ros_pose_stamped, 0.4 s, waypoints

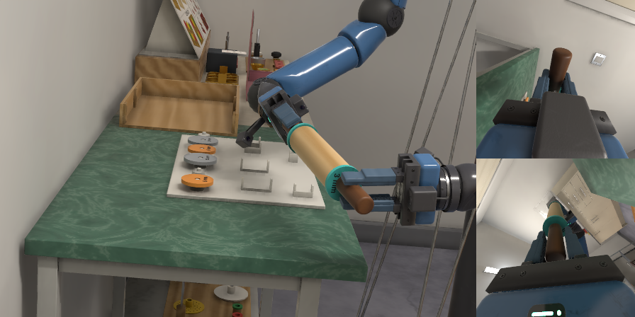R 454 -9 158, 29 96 -7, -57 12 -81, 37. L 537 254 140, 90 -43 -9, 11 4 99, 27. Base. Camera 1241 1092 476, -50 -82 -27, -86 50 9
right_pose: {position: {x: 0.4539, y: -0.0093, z: 0.1577}, orientation: {x: -0.656, y: 0.323, z: 0.112, w: 0.673}}
right_gripper: {position: 0.0369}
left_pose: {position: {x: 0.5374, y: 0.2539, z: 0.1399}, orientation: {x: 0.606, y: 0.418, z: 0.334, w: 0.588}}
left_gripper: {position: 0.0274}
base: {forward: 0.0000, left: 0.0000, turn_left: 0.000}

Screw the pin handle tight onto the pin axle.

right_pose: {position: {x: 0.4537, y: -0.0102, z: 0.1578}, orientation: {x: -0.654, y: 0.324, z: 0.113, w: 0.674}}
right_gripper: {position: 0.0014}
left_pose: {position: {x: 0.5370, y: 0.2533, z: 0.1401}, orientation: {x: 0.602, y: 0.422, z: 0.330, w: 0.592}}
left_gripper: {position: 0.0000}
base: {forward: 0.0002, left: 0.0002, turn_left: 0.000}
